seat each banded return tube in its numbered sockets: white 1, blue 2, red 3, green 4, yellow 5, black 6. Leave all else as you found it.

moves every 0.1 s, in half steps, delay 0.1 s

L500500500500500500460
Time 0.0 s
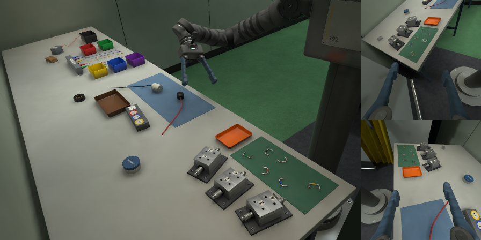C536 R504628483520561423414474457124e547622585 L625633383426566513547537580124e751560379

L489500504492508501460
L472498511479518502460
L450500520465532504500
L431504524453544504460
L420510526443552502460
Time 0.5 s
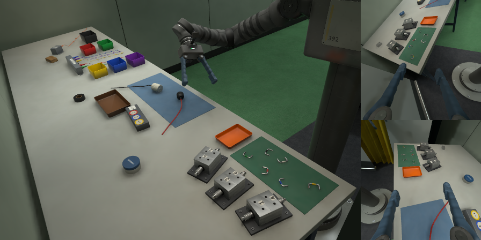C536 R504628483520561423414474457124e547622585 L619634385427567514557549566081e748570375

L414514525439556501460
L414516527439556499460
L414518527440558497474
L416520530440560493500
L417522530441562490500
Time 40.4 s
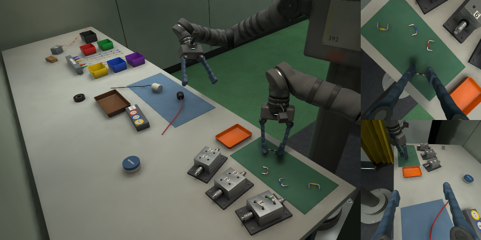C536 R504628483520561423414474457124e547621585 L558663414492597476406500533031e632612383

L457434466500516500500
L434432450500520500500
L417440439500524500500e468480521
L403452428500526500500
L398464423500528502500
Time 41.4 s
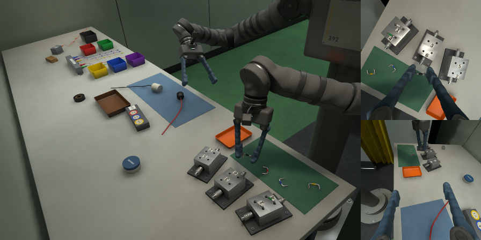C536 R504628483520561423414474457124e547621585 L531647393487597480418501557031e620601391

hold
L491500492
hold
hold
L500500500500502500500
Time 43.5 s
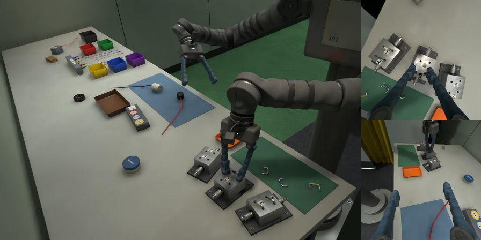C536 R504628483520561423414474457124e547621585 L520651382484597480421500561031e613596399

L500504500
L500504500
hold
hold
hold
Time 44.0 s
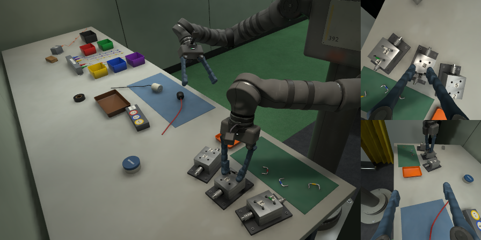C536 R504628483520561423414474457124e547621585 L520652382484597480421500562031e613597399

L500502500500502500500
L500502500500502500511
hold
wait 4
L498498500
L493480505
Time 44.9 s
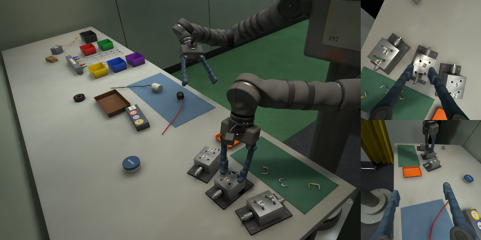C536 R504628483520561423414474457124e547621585 L520652382484597480422500562042e613597399

L484462509
L472462519
L463476524
L468492521
L479502513
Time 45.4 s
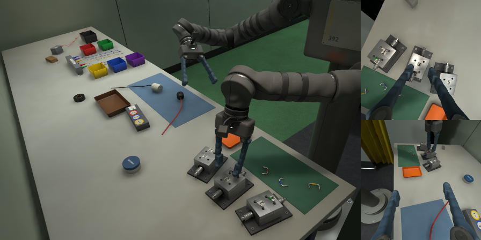C536 R504628483520561423414474457124e547621585 L516647385484597480422500562042e610592403

L489508502
L496514499
L500514502
L503512505
L502514502
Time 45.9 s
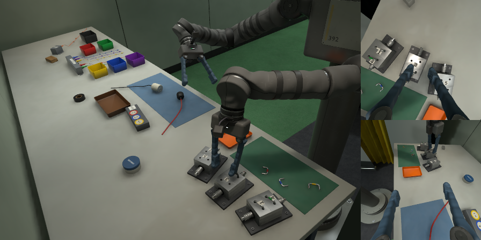C536 R504628483520561423414474457124e547621585 L514648386484597480422500562042e607590407

L502516502
L500516502
hold
hold
hold
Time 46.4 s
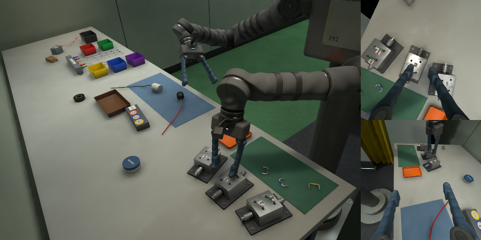C536 R504628483520561423414474457124e547621585 L514650386484597479422501562042e607591407

hold
R509504481498492510460 L502486500501498504500
R519508461496484522460 L503464496499496506528
R532514433494472535460e495540450 L506430491498492512500
R544518412494464548500e492552432 L511402484498490514500
R551522397494456556460e489556413 L516378476497490518500
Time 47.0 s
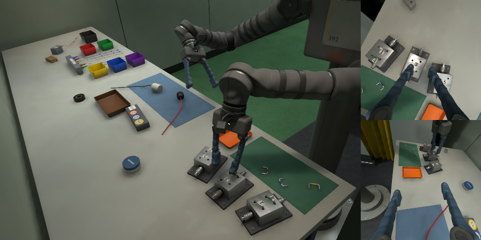C536 R508630475520562424425460448089e546626579 L515642385480596478420497560049e610591402

R557524386497452562460e485552402 L524366468495488519500
R557524382499448565460e482544395 L534360459494488521500
R560526381502446567460e481536389 L541362450496488522500
R559524383507446566479e480528385 L551368440496488522500
R559524385509444567500e479520380 L559374431496488522500
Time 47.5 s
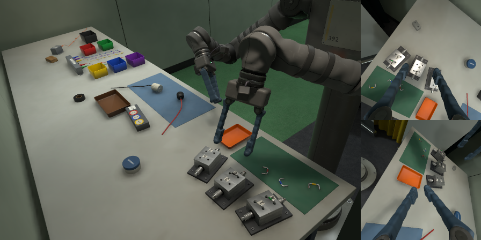C536 R518635455517569429464438431014e544634564 L520618378470592473417488554070e617588391

R557524386513444565500e479510376 L567386422496488522500
R554526388515442564500e480502373 L574396414496488522500
R554528388518442560500e483494367 L582410405498488522500
R554528390520440558500e486486363 L586424402498488522500
R553528394525440555500e490478362 L586440402498488522500
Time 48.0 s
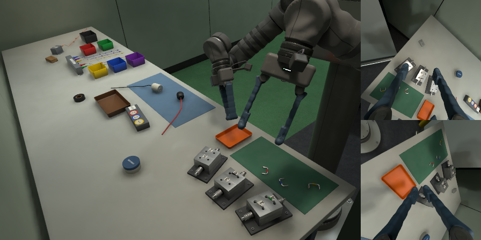C536 R529640433511581442520441422014e540636539 L534597362459585468415477548070e630584376

R553528396527438554500e494470359 L581456407498490520500
R551530397532438550500e501464356 L571470419497492516500
R550532399534438549500e511460356 L556484435498494512500
R550534401537436545500e520454355 L536492460
R547536405537436543500e531452357 L520496477499498504500
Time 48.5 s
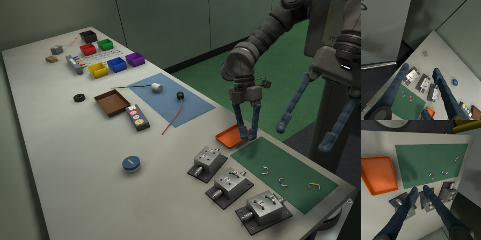C536 R539646412501592462568471432014e539630511 L548589346451579464416467543070e646586365

R544536410540438540500e540452363 L508498491
R541536418539442533500
R535534431536452527500
R528528446529462519500
R518520467518474513500
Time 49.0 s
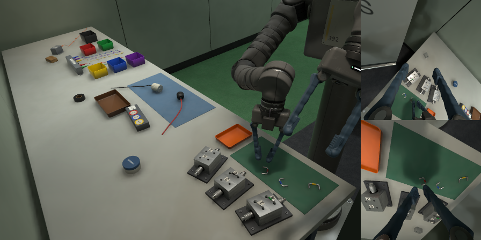C536 R547653396489598485592504462014e547621485 L549589344450579464416467543070e649587364

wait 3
R500500500500500500500
hold
R500500500
R502504500502502498500
R508526510514504492500
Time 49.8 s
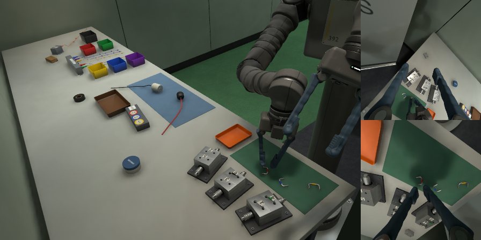C536 R549655393486599490595510470014e551618478 L549589344450579464416466543070e649587364

R515550519524506488500
R513556521524506488500
R507550516
R503534509
R499524504
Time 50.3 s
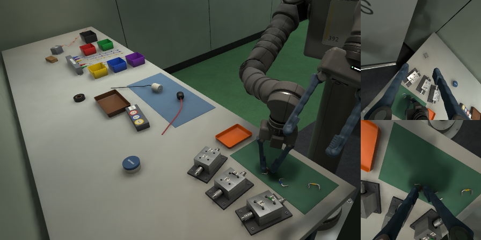C536 R551663396492600502594508468014e553618476 L549589344450579464416467543070e649587364

R498514500
R498508500
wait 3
R498504502
R495504503
R489504504
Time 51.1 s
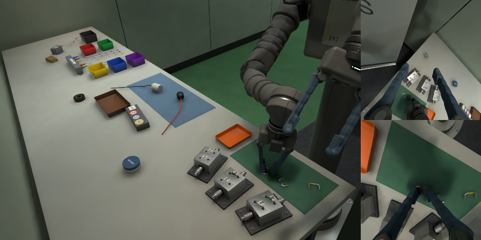C536 R550665396492600503594509468014e554618475 L549589344450579464416466543070e649587364

R485504505499500496500
R483504505497500491500
R484506507496500487500
R487504506495500485497
R487502506
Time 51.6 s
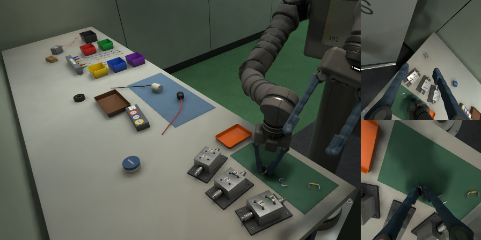C536 R548665397495600502595505468014e552619477 L549589344450579464416466543070e649587364

R487500504
R489498504e500504502
R491496503
hold
hold
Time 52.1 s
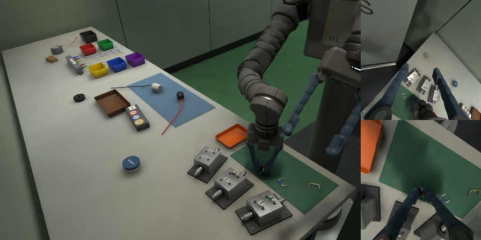C536 R546665397500600500595500468011e551619479 L549589344450579464416466543070e649587364

hold
R500500500500500500489
hold
hold
hold
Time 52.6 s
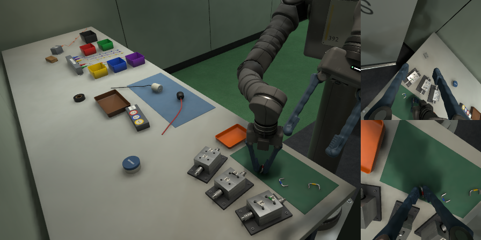C536 R545665398500600500595500468003e551619479 L549589344450579464416466543070e649587364

R500500500500494500500
R500500500500456500500
R500500500500410500500
R500500500500374500500
R500500500500364500500e511506496
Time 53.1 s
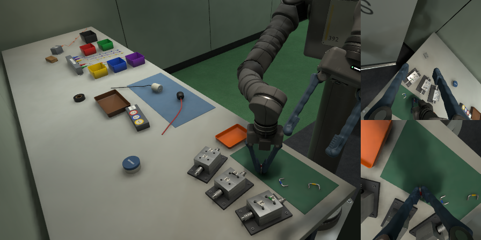C536 R545665398500600500599500486001e551620479 L549589344450579464416466543070e649587364

R500500500500396500500
hold
hold
hold
hold
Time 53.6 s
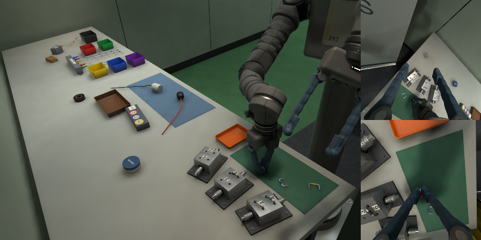C536 R546665398500600500589500546001e553621478 L549589344450579464416466543070e649587364

hold
R500500500500500500537
hold
hold
hold
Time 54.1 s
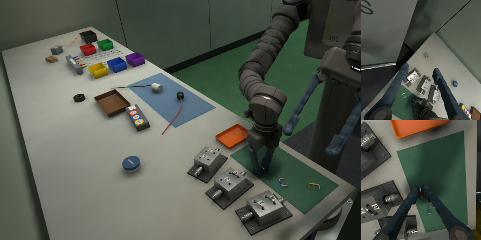C536 R545665398500600500588500547026e553621478 L549589344450579464416466543070e649587364

hold
hold
R500500500502492502500
R498498500503458509500
R496496499505418515500
R494496499506384521500
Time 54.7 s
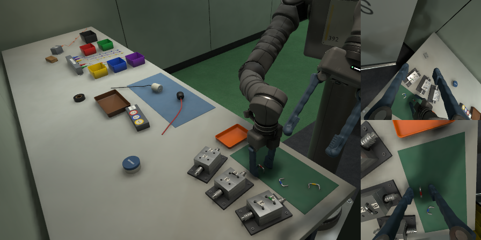C536 R545665397499600500586501552043e553620478 L549589344450579464416466543070e649587364

R494496499508366524500
R494496497508360526500e504520513
R494496497508360526500e498522520
R494496497508368524500e494522525
R494496497508382522500e489518527
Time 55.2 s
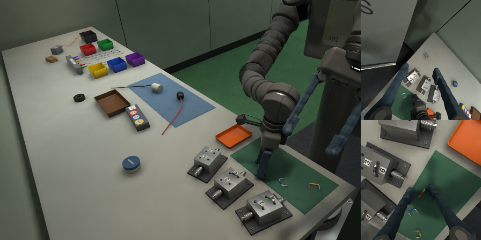C536 R544664397484599497517506598043e553623479 L549589344450579464416466543070e649587364

R496496497507406517500
R498498498504430513500
R500498498503456509500
R500500498501478504460
R500500500500492502460
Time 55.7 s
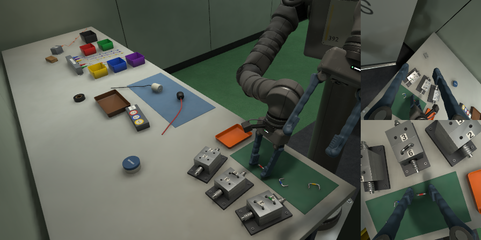C536 R544664397477597489456500590043e551625484 L549589344450579464416466543070e649587364

R500500500500498500460
hold
R500500500500500498462
hold
R500500500500500500500
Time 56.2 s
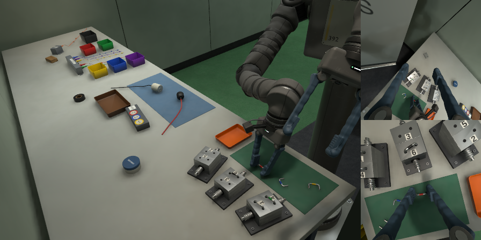C536 R544663397477597488453500588031e551625484 L549589344450579464416466543070e649587364

hold
hold
R496482499500494500500
R492462497500488500500
R480434488500478498500
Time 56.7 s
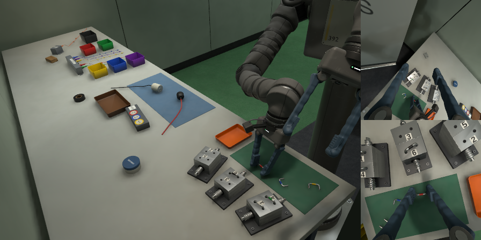C536 R544662396477597487452500588031e551625484 L549589344450579464416466543070e649587364

R465418482500472498500
R439414467500464498500
R416422457500460500500
R402444448500460500500
R400468448498462502500
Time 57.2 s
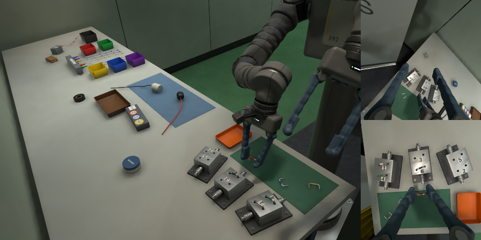C536 R534648391481597484435500576031e547616481 L549589344450579464416467543070e649587364

R411492454497468504500
R429504463497474504500
R454508476497484504500
hold
R491504494498496502500
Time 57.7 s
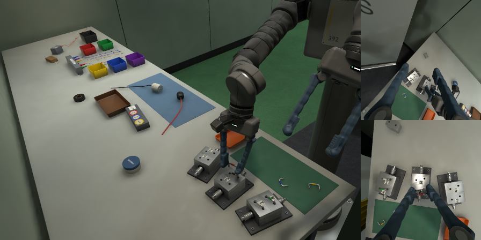C536 R519646383484597480422500562031e546606475 L549589344450579464416467543070e649587364

hold
hold
hold
R486504485
R475508471
R470512462
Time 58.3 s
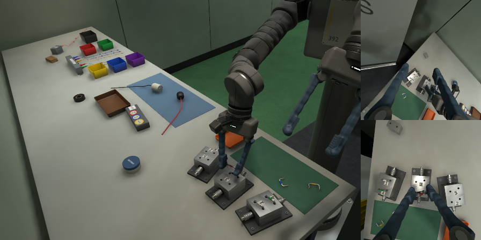C536 R518647383484597479421500561031e546605475 L549589344450579464416466543070e649587364

R474516463
R481518472
R487518481
R494514491
R497512495
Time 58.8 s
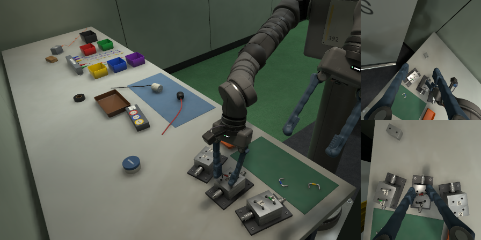C536 R514650377484597480421500561031e550599468 L549589344450579464416467543070e649587364

R498510498
R498508500
R498504502
R497504504
R498504502
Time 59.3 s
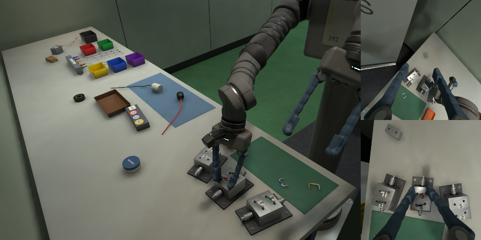C536 R513651376484597479421500561031e551599468 L549589344450579464416466543070e649587364

R500506502
hold
hold
R500502500
hold
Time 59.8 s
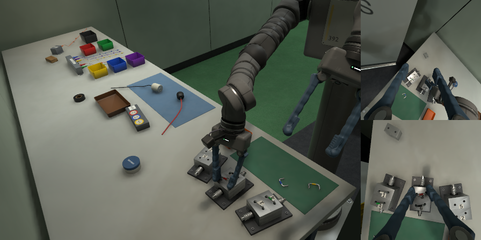C536 R513652376484597479421500561031e551599468 L549589344450579464416466543070e649587364

hold
hold
hold
R500502500500500500511
hold
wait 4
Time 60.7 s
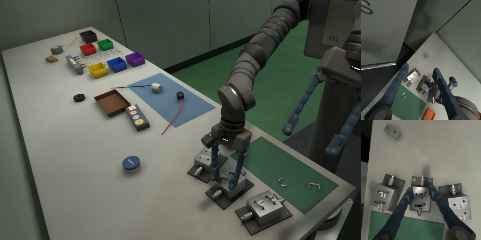C536 R513652377484597479421500562042e551599468 L549589344450579464416466543070e649587364

R500498500
R495480503
R486464508
R473462517
R463476524
R468492521
R479502513
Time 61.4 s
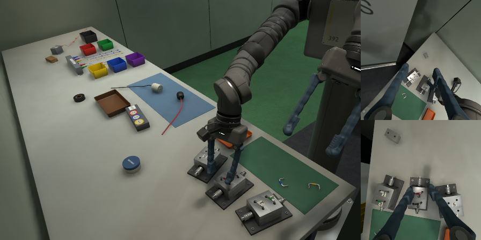C536 R509647379484597479421500561042e548597470 L549589344450579464416466543070e649587364

R489510504
R494514501
R500516502
R503512505
R503514505
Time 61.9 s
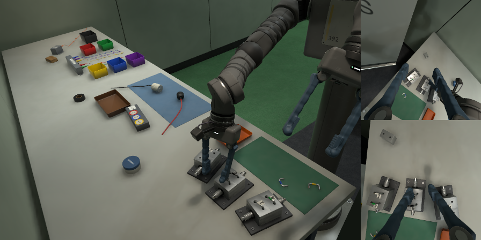C536 R507648380484597479421500561042e548598470 L549589344450579464416466543070e649587364

R500516502
R500516500
hold
hold
hold
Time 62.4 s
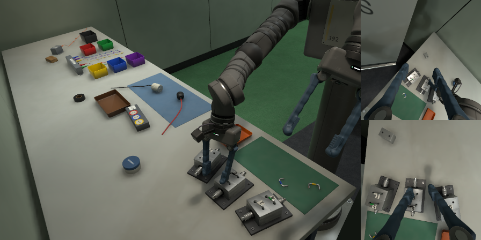C536 R507650380484596479421500562042e547599471 L549589344450579464416466543070e649587364

R510494502502494502472
R523482506504486503500
R551474511505476505500
R575470513507466505500
R598480517510458502500
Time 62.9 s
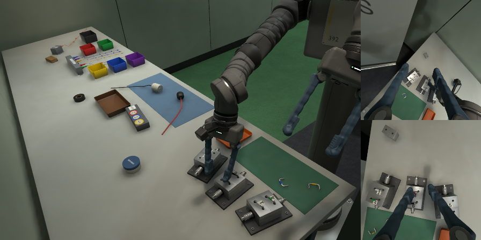C536 R510648381484596479418499557035e547600472 L549589344450579464416466543070e649587364

R614490522512452500500
R624504524513450498500
R630514525513446496500
R630526525513446494500
R628532525512446492500
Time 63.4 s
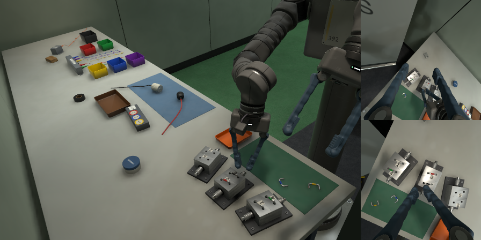C536 R531646385489598481405495529014e547609476 L549589344450579464416466543070e649587364

R620538523512448490500
R608542521510452488500
R589542516508460487500
R567538512506468489500
R541526507
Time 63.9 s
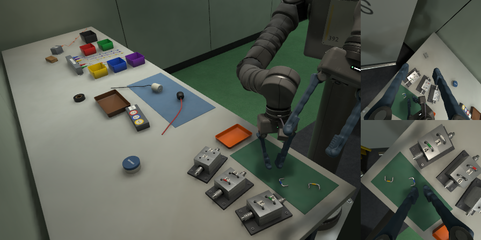C536 R554654389501599486400500494014e551618477 L549589344450579464416466543070e649587364

R521514506503488494500
hold
R502502500
hold
hold
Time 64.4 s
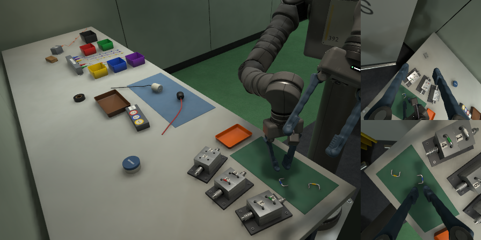C536 R558656390504599488401503487014e552619477 L549589344450579464416466543070e649587364

R495516481511502498500
R489530461519502493500
R487542449526502492500
R491542462521500494500
R498536479
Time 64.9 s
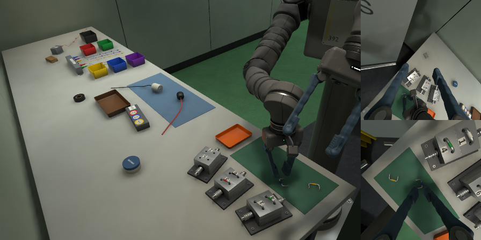C536 R557660386507600496401507488014e557614470 L549589344450579464416467543070e649587364

R501526492
R502518498
R508510499
R512506500
R514504502499500504500
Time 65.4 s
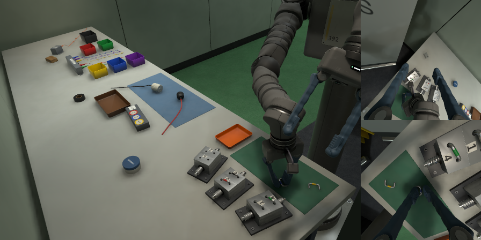C536 R557665383509600501401509488014e562611465 L549589344450579464416467543070e649587364

R516506503499500508500
R516506503498500514500
R516504503497500516496
R514502502
R514500500
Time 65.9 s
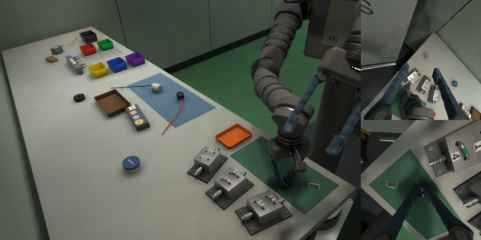C536 R560666383503600500401503488014e562613466 L549589344450579464416466543070e649587364

R510498500
R508496499
R506496501
hold
hold
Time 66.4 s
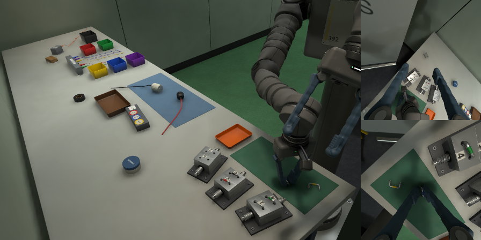C536 R562665383500600499401500488010e562614466 L549589344450579464416466543070e649587364

R500500500502500500490
R500500500
hold
hold
hold
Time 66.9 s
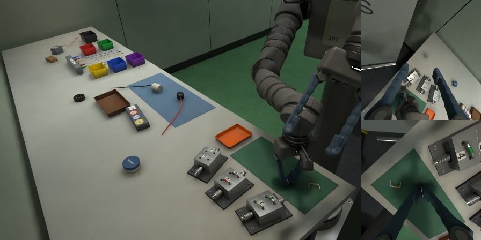C536 R562665384500600500401500488003e562614466 L549589344450579464416466543070e649587364

hold
R500500500500490500500
R500500500500450500500
R500500500500418500500
R500500500500422500500
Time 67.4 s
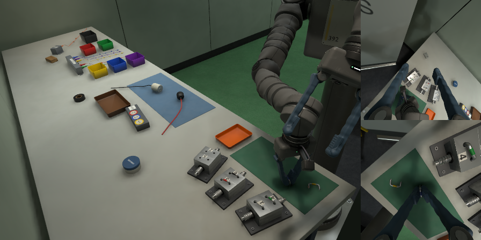C536 R562665384500600500402500481001e562614466 L549589344450579464416466543070e649587364

hold
hold
hold
hold
hold
